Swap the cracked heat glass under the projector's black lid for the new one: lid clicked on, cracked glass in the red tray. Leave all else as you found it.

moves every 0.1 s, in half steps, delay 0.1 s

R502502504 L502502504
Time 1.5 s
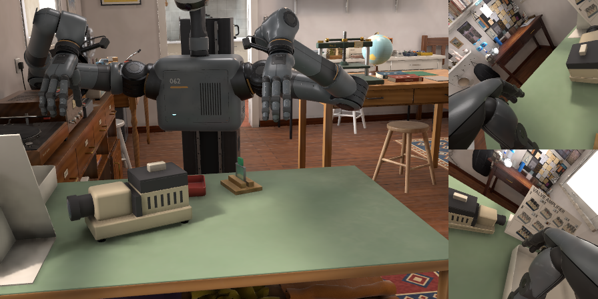C516 R398557560499600501485501401096t517487622i529606624m506607625r482607621e352543652 L527557539501600500515500599096t517513622i529394623m506393625r482393621e591560613

R500496503 L502496504
R500482503e504490482 L502484504e492484488
R499466504e504474482 L503468502e492468488
R499454504e505466481 L503454502e490460487
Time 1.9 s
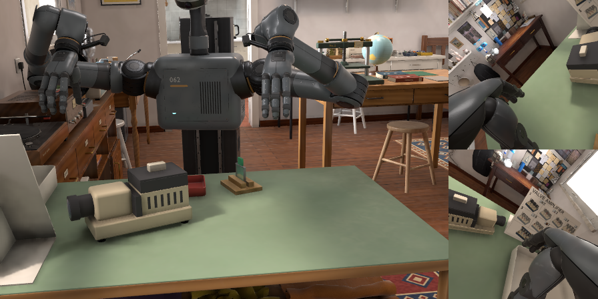C516 R398552560500600501485501401096t517487622i529606624m506607625r482607621e352539652 L527553539501600500515500599096t517513622i529394623m506393625r482393621e591556613

R501454506e505468478 L502452504e488460486
R500456503e505466481 L502456504e490458487
R500466503e504470482 L502466504e493464489
R500468503e504474482 L502468504e492468488
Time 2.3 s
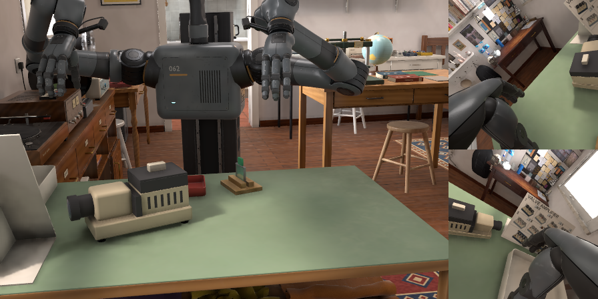C516 R398542560499600501485501401096t517487622i529606624m506607625r482607621e352530652 L527542539501600500515500599096t517513622i529394623m506393625r482393621e590547613

R500468503e504474482 L502470504e492470488
R499472504e504476482 L503472502e492472491
R499482504e501480486 L503482502e495476493
hold
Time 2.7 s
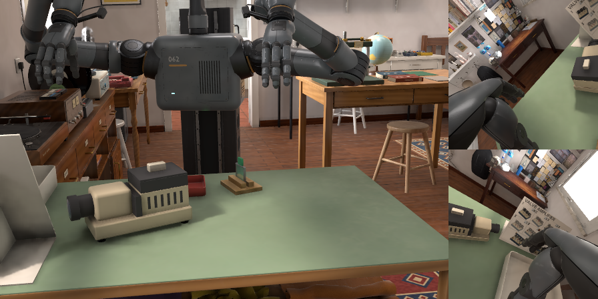C516 R398537560500600501485501401096t517487622i529606623m506607625r482607621e352523652 L527537539501600500515500599096t517513622i529394623m506393625r482393621e591540613

R500502503
R500502503
hold
hold
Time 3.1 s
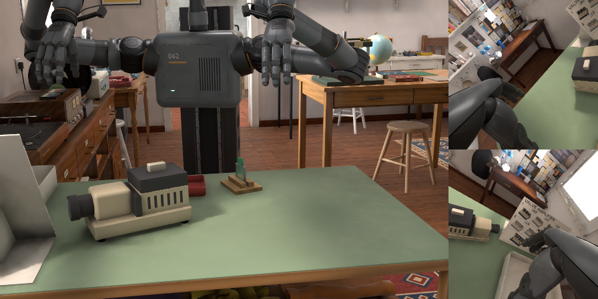C516 R398537560500600501485501401096t517487622i529606624m506607625r482607621e352523652 L527537539501600500515500599096t517513622i529394623m506393625r482393621e591540613

B502500505
B508500519
R502502501 B515501538
L507506498 B519501551
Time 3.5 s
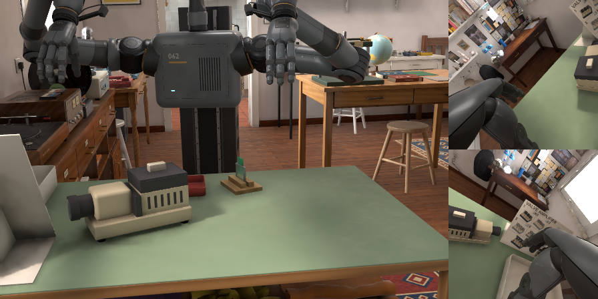C516 R404536553500600500490500400096t517487622i529606623m506607625r482607621e354523642 L533536540502600499510501600096t517513622i529394623m506393625r482393621e594540616

R509504495 B519501551
B516501539
B509500521
R490496513
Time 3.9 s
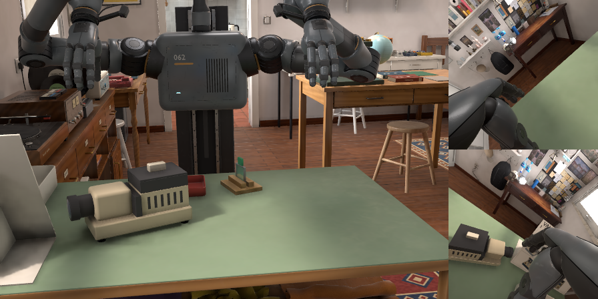C516 R422537536499600501503501400096t517487622i529606623m506607625r482607621e359523619 L552538539500600500497500600096t517513622i529394623m506393625r482393621e601540625

L488494511
hold
hold
L508506499
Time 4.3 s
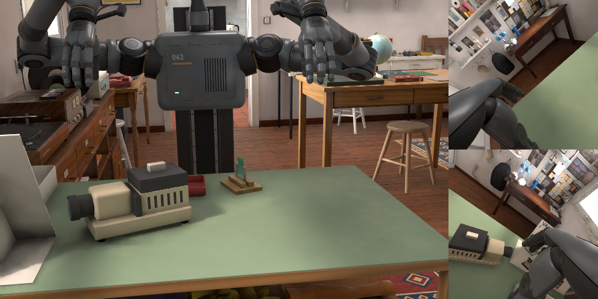C516 R420537538499600501502501400096t517487622i529606623m506607625r482607621e359523621 L550537539501600500498500600096t517513622i529394623m506393625r482393621e600540623

hold
hold
hold
hold
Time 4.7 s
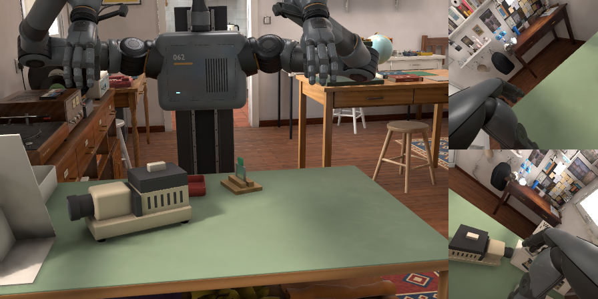C516 R420537538499600501502501400096t517487622i529606623m506607625r482607621e359523621 L550537540501600500498500600096t517513622i529394623m506393625r482393621e600540624

R504504501 L499504502m500501500r500501500
R511514493497498500500t500504501i500496501m500495500r500495500 L486508499t500495502i499506501m500506500r501506500
R518524484492498501500 L465512493t500489502i499511501m500512500r501512500
R528540471486496502500i500496501m500495500r500495500 L438520484501498498500i499511501m500512500r501512500
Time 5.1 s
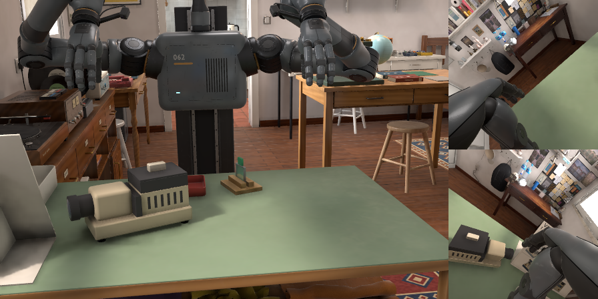C516 R422539536499600498503498400096t517490623i529603624m506603625r482603621e359524619 L546538538501600500498500600092t517508623i528400625m506399625r483399621e599540621

R537554460482494501500t500506501i499494500m500495500r500495500 L418528478501496498500t500489500i499512500m500512500r501512500
R543564452479492501500t500508501m500495500r500495500 L409532473503496500500t500490500i499512500m500512500r501512500
R543566450476492501500i500495500m500495500r500495500 L406534474502494501500t500490500i499511500m500512500r501512500
R540568453474490500500t500505500i500495500m500495500r500495500 L407536475500492500500t500488500i499511500m500512500r501512500
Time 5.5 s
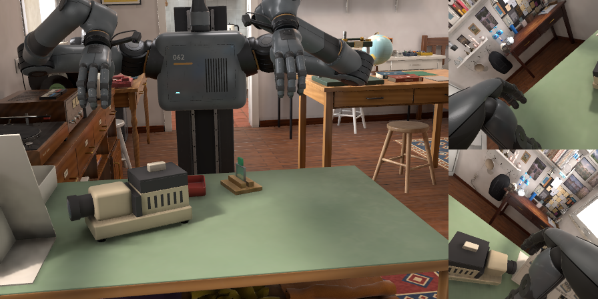C516 R431552524498599483509483402083t517498624i528596625m506598625r483597621e362531614 L527545532502600502494498600064t517495624i527415625m506414625r484414621e589542606

R536568455473488499500t500503500i499494500m500495500r500495500 L407536475498492499500t500489500i499512500m500512500r501512500
R529566457471484498500t500503500m500495500r500495500 L409538473497490500500t500490500i499510500m500510500r501507500
R524564457472482496500t500504500i500495500m500495500r500495500 L409540473497488500500t500491500i500505500m500505500r500505500
R517558462474482494500i499495500m500495500r500495500 L409542473497484500500t500497500i500503500r500503500
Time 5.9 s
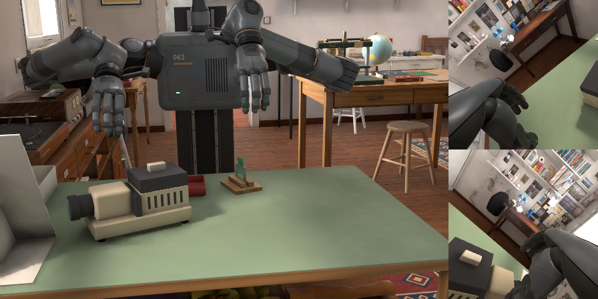C516 R438567513502593464519464409073t517502624i528590625m506592625r483591621e363540613 L506553526503600501486499599040t517483624i526427625m506426625r485425621e574544593

R512550469477480494500t500504500i499495500m500495500r500495500 L409542476497482500500t501481496i499512497m500507498
R507540475478480493500t499504500i500495500m500495500r500495500 L408542478494482501500t500498500i500501500m500501500e416502461
R502532481481482492500i500495500m500495500r500495500 L409542479493482499500t501487497i499507498m500505499
R500526484485484490500t500503500i500495500m500495500r500495500 L408540481494482501500t499506501i501494501m500498501
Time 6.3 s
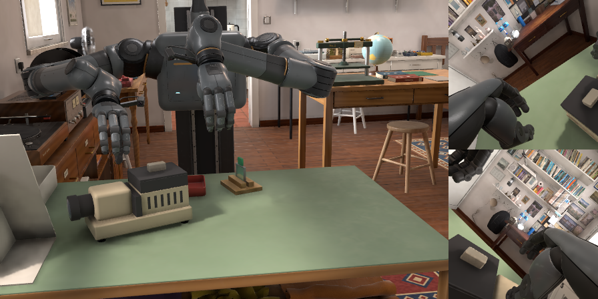C516 R441576507513586451530449419062t517506624i527584625m506586625r484585621e362546615 L486562519503600499472502596026t517474623i525432624m506430624r485427621e556545584

R500520487487484490500t500503500i500495500m500495500r500495500 L408538481494480501500
R503516490489486491500t500503500i500495500m500495500r500495500 L410538482494480501500
R501512493491488493500t500504500i500495500m500495500r500495500 L417534485493484502500
R502508497492490494500t500504500i500495500m500495500r500495500e507488485 L436526490493488502500
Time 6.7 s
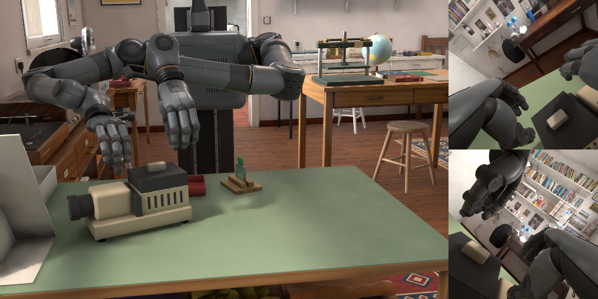C516 R441579503525580446535440428052t517510624i526577625m506579625r485579621e362547616 L463571514503600495458506590033t517478623i526428624m506428625r485427621e534545581

R503504500494494495500t500504500i500495500m500495500r500495500e506482482 L459516493496490502500
R503502502t500504500i500495500m500495500r500495500 L481508498
Rt500504500i500495500m500495500r500495500
Rt500505500i500495500m500495500r500495500
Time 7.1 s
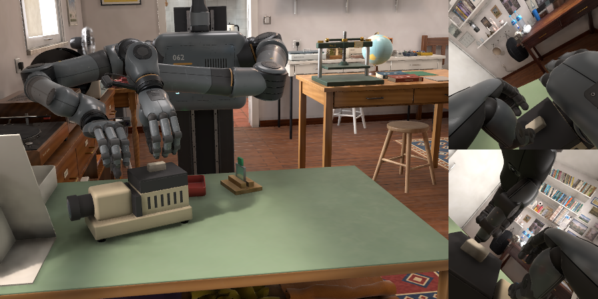C516 R441580502528579445536438430041t517515624i526571625m506573625r485573621e362545615 L459572513503600494455507589033t517478623i526428624m506428625r485427621e527545581

Rt500505500i500495500m500495500r500495500
Rt500505500i500495500m500495500r500495500
Rt500505500i500495500m500495500r500495500
R504502508t500506500i500495500m500495500r500495500
